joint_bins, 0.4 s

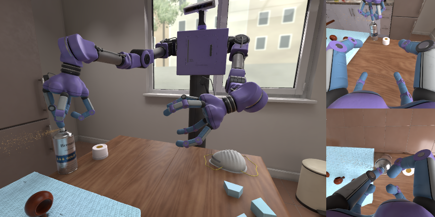R joints 66 14 26 26 -98 -110, 817 -492 186, 16 -20 -96, -60 76 -26, 13, tips 0 2 178, 34 0 132, 0 34 132, -34 0 132. L joints 39 -9 53 -148 96 -159, 716 -92 182, 9 -93 -37, -68 -33 65, 139, tips 0 80 179, 79 -1 179, 0 -79 179, -80 0 179. Camera 1252 -21 348, -96 -21 -20, -21 98 0

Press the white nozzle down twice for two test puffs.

128 128 126 127 130 127 21 128 127 128 128 128 128 128 128 128 128 128 128 128 128 128 128 128 128 183 128 128 128 128 128 128 128 128 128 128 128 128
